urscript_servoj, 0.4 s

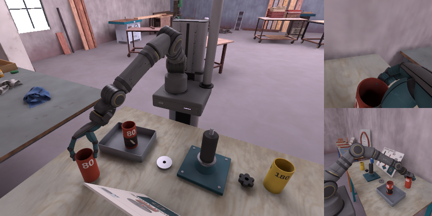R joints -15 47 -31 81 18 13 54, 681 -84 108, 42 27 -87, 53 -84 0, 48, tips 13 9 105, 17 70 105, 3 70 105. Torso joints 518. Base. Camera 922 304 532, -77 -35 -54, -41 91 -1
servoj([-0.2650, 0.8170, -0.5442, 1.4170, 0.3087, 0.2319, 0.9410])
rq_move(104)
set_thumb([0.013, 0.009, 0.105])
set_index([0.017, 0.070, 0.105])
set_middle([0.003, 0.070, 0.105])
set_torso([0.518])
set_base([0.000, 0.000, 0.0000])

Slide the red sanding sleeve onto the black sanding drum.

servoj([-0.4544, 0.6065, -0.6571, 1.5383, 0.2333, 0.3315, 0.9685])
rq_move(151)
set_thumb([0.015, 0.034, 0.100])
set_index([0.017, 0.052, 0.103])
set_middle([0.003, 0.060, 0.103])
set_base([0.000, 0.000, -0.0003])
